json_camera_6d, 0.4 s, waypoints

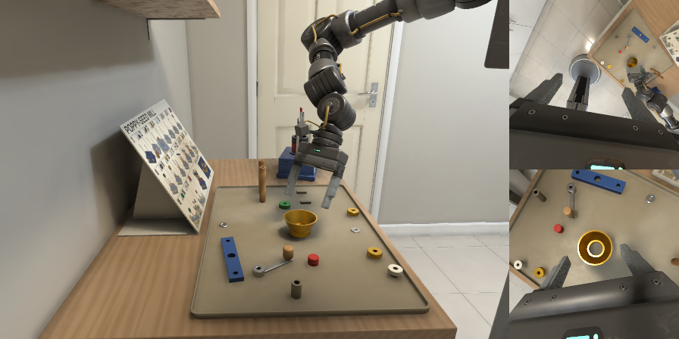R 121 63 773, -34 94 -5, -72 -23 65, 92. L 238 -290 344, 1 94 34, -51 -29 81, 110. Base. Camera 1275, -1 -94 -34
{"right": {"position": [0.121, 0.063, 0.773], "rotation": [-0.603, -0.255, -0.755, -0.721, -0.230, 0.654], "gripper": 0.092}, "left": {"position": [0.238, -0.290, 0.344], "rotation": [-0.861, 0.177, -0.477, -0.508, -0.287, 0.812], "gripper": 0.110}, "base": [0.000, 0.000, 0.000]}

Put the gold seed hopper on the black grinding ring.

{"right": {"position": [0.105, 0.105, 0.772], "rotation": [-0.602, -0.255, -0.757, -0.722, -0.232, 0.652], "gripper": 0.092}, "left": {"position": [0.239, -0.291, 0.345], "rotation": [-0.861, 0.176, -0.477, -0.508, -0.287, 0.812], "gripper": 0.110}, "base": [0.000, 0.000, 0.000]}
